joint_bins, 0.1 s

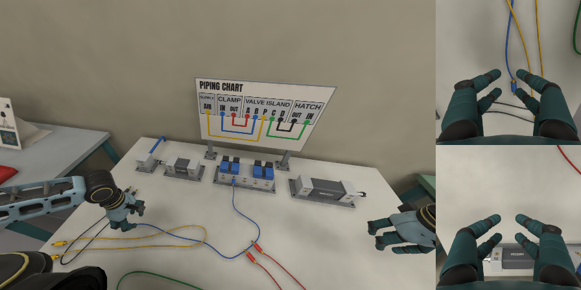R joints 86 102 -92 124 -93 84 113, 332 -420 158, 0 0 -100, 0 100 0, 22, tips 19 -19 131, 19 19 131, -19 19 131, -19 -19 131. L joints 48 102 -81 135 72 -62 37, 277 363 65, 0 -1 -100, -100 2 0, 23, tips 19 20 131, 19 -19 131, -19 -20 131, -19 20 131. Torso joints 773. Base. Head 11 43. Camera 132 16 629, 72 14 -68, 19 -98 0

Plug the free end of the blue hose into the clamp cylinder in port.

128 128 128 128 128 127 128 52 128 128 128 128 128 128 128 128 128 128 128 128 134 130 121 127 130 129 126 53 128 128 128 128 128 128 128 128 128 128 128 128 129 128 128 128 128 128
